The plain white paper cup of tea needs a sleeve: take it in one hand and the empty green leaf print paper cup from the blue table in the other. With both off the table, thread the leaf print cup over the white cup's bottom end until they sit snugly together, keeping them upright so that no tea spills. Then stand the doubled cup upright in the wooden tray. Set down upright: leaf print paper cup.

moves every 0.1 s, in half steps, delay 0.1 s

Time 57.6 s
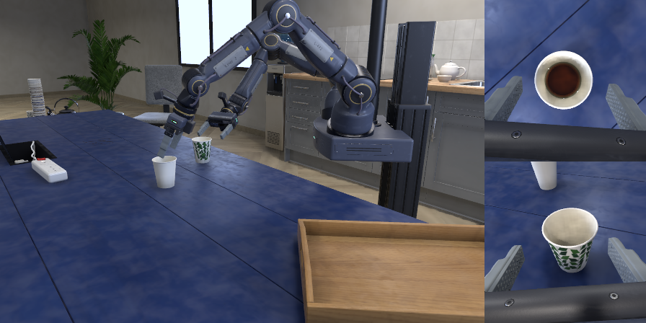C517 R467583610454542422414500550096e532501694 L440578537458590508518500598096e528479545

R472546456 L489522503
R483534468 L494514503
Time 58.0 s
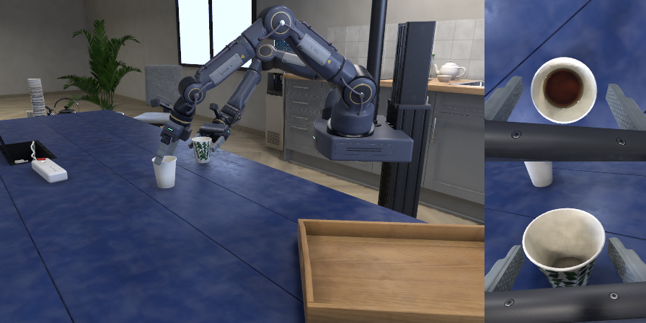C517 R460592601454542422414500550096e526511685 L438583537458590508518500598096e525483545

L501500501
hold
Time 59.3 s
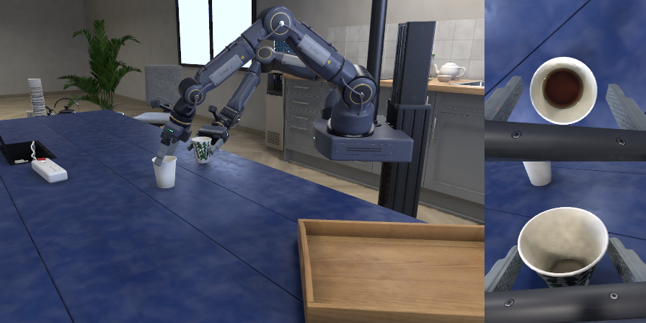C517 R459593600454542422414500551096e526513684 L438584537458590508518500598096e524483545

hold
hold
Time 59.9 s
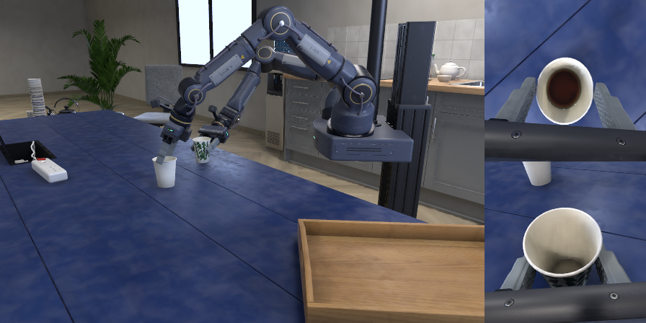C517 R459593600454542422414500551059e526513684 L438583537458590508518500598066e524483546

hold
hold
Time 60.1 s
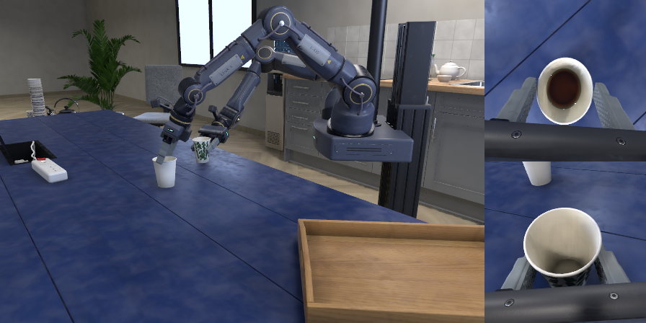C517 R459593600454542422414500551058e526513684 L438583537458590508518500598065e524483545

hold
hold
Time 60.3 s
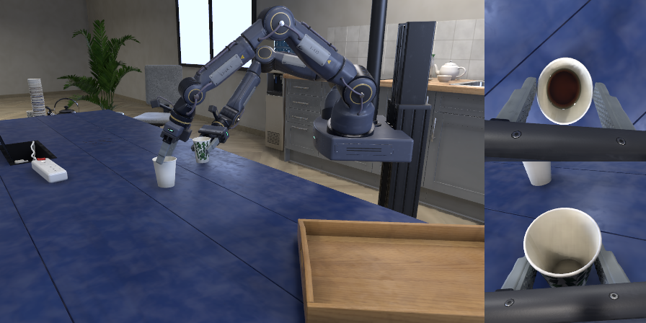C517 R459593600454542422414500551058e526513684 L438583537458590508518500598065e524483545

hold
R504490501 L503492503
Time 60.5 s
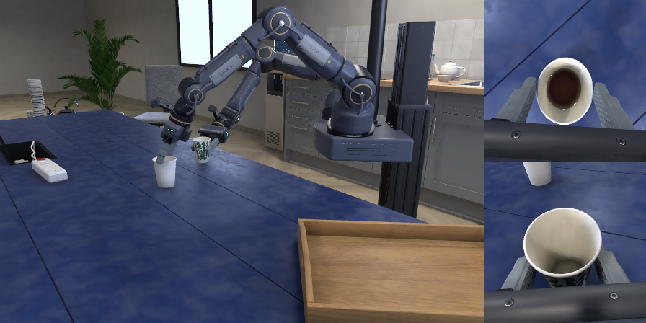C517 R459593600454542422414500551058e526513684 L438583537458590508518500598065e524483545

R504482498500498500500 L504480501500502500500
R508466488499490501500 L507462504500508500500
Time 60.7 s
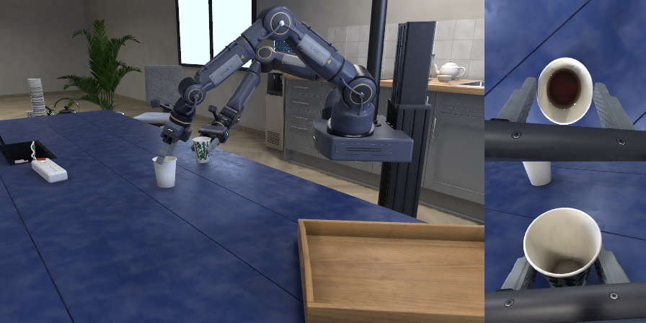C517 R459593600454543422414500551058e526512685 L438583537458590508518500598065e525483546

R514458478499482501500 L509448505500514500500
R522462461500478500500 L513434509501522501500
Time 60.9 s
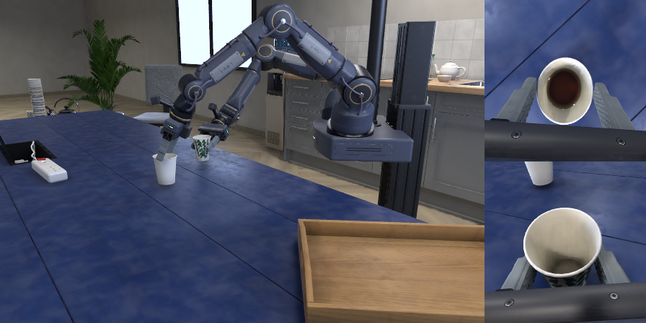C517 R460590599456542420412500548058e526510683 L438580538458590509520500598065e526481545

R528474445500474500500 L518420510501528501500
R534486436500472500500 L528412514500532500500
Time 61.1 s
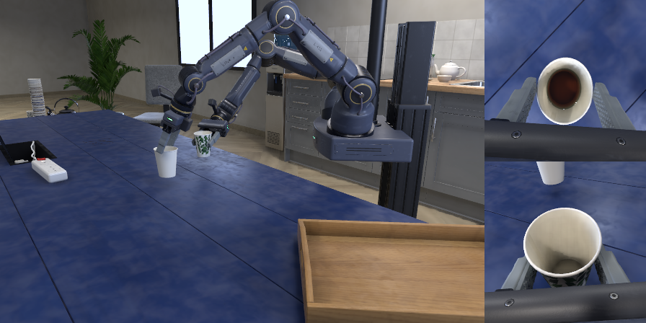C517 R462586595463542417409500541058e527506679 L439573539459590512527500596065e529478544

R535496434500472500500 L538410524500534500500
R534498436500472500500 L553418531500534500500
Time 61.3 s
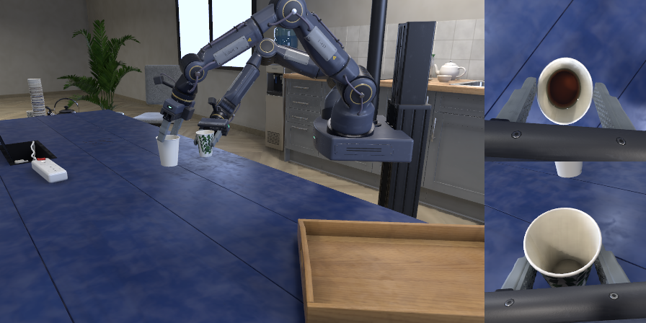C517 R465584588472542414405500531058e526505673 L442564540460590517538500592065e534473542

R536498436500472500500 L566428538500536500500
R536498436500472500500 L580444543500536500500
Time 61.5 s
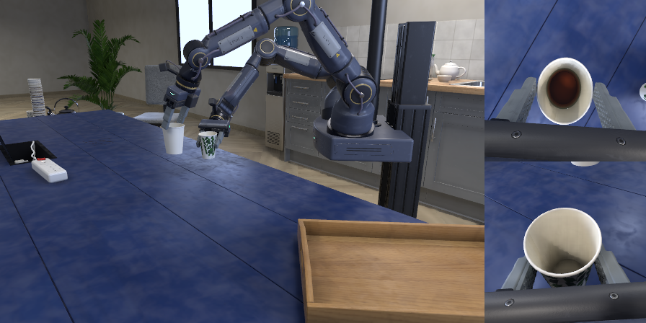C517 R468584581481542411402500521058e525505668 L447556543462590522549500587065e539469541

R535498437500474500500 L587460547500536500500
R532498437500474500500 L589478548500534500500
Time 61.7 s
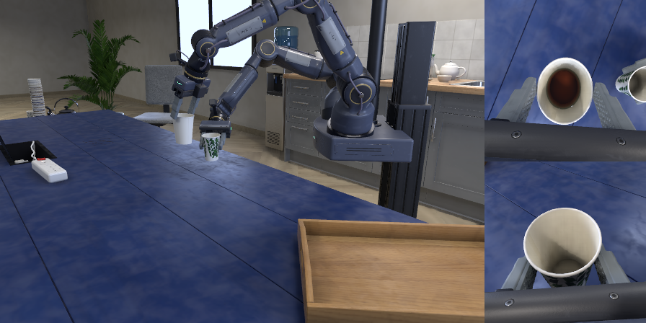C517 R472584574490542410401500511058e525507662 L455549547465590527561500579065e546463540

R534498439500474500500 L592488551500534500500
R530498446499476501500 L583496542499530499500
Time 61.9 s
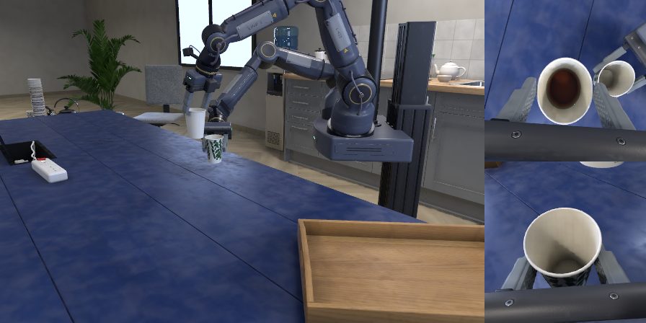C517 R476584567499542409400500501058e525508656 L464547552469590531570500571065e553460539

R525498455499480501500 L571498537500526497500
R517498469500486500500 L551498527501518499500
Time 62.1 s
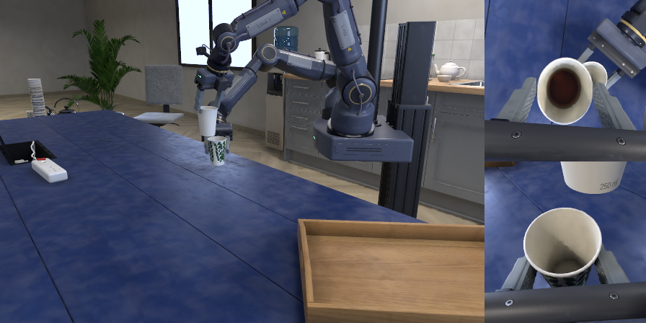C517 R479584561507542410400500492058e525511650 L473546557472590534578501563065e559457538

R513498480500492500500 L532498518500512500500
R507498493500496500500 L516498509500506500500
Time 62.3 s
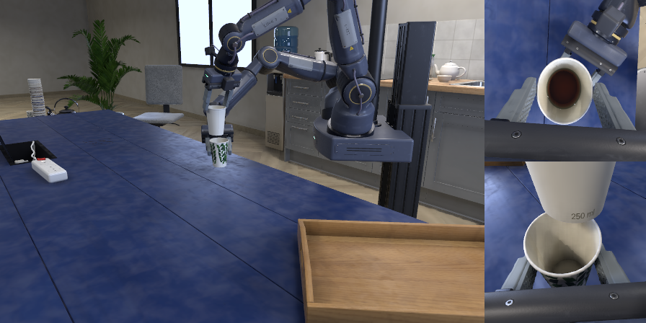C517 R481584557513542410401500486058e525513647 L478547560475590536582500557065e562456538

hold
hold
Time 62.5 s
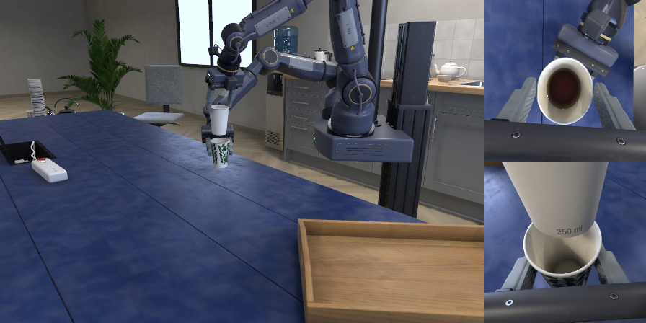C517 R481584556514542411401500484058e525513646 L480546561476590536584500554065e563455538

hold
hold
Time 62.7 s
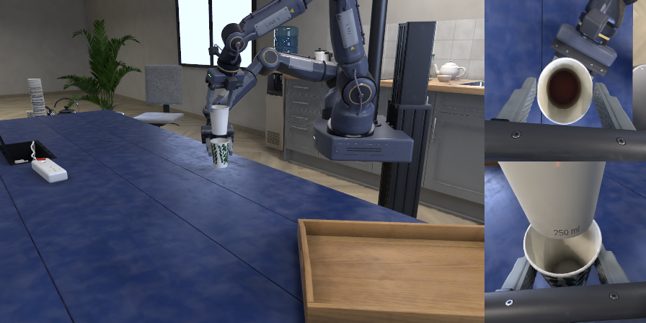C517 R481584556514543411401500484058e525514646 L480547561476590536584500554065e563455538

hold
L503498503
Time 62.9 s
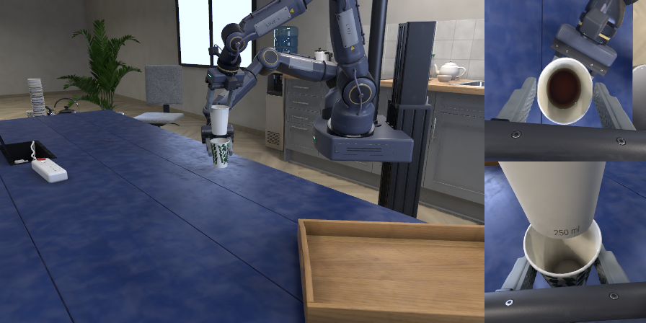C517 R481584556514543411401500484058e525514646 L480547561476590536584500554065e563455538

hold
hold
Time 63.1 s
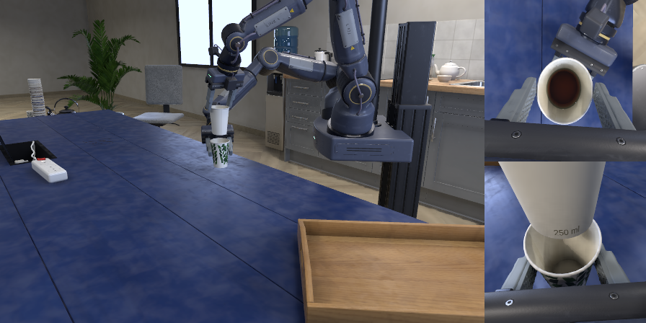C517 R481584556514542411401500484058e525514646 L480547561476590536584500555065e563455538

hold
R503482503
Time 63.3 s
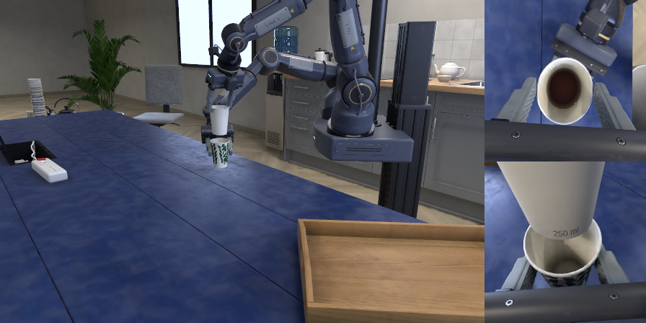C517 R481584556514542411401500484058e525513646 L480547561476590536584500555065e563455538

R503466503
R501448501
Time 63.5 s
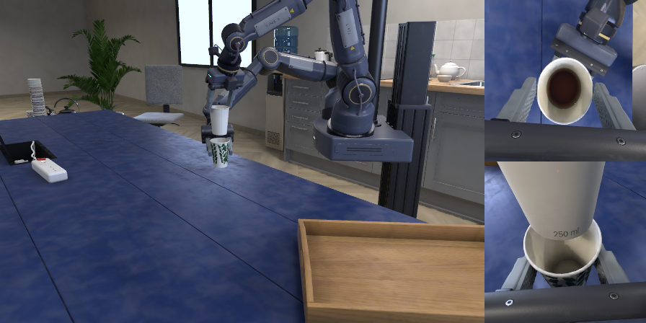C517 R481583556514542411401500484058e525513646 L480547561477590536584500555065e563455538

R501440501
R501436501
